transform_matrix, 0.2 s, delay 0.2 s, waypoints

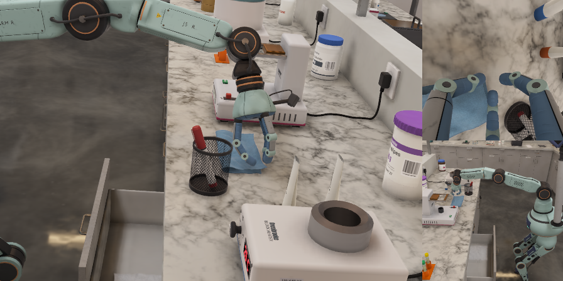R 728 -226 940, 22 -45 -87, -59 -77 25, 25, tips 0 -21 146, 18 10 146, -17 10 147. Camera 492 -1365 1488, 10 91 -41, 99 -6 10
matrix: 0.777 -0.589 0.223 0.728 -0.455 -0.770 -0.447 -0.226 0.435 0.245 -0.866 0.940; gripper: 0.025; thumb: 0.000 -0.021 0.146; index: 0.018 0.010 0.146; middle: -0.017 0.010 0.147

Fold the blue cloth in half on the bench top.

matrix: 0.776 -0.590 0.224 0.729 -0.452 -0.768 -0.454 -0.226 0.440 0.251 -0.862 0.935; gripper: 0.026; index: 0.019 0.010 0.146; middle: -0.018 0.011 0.147
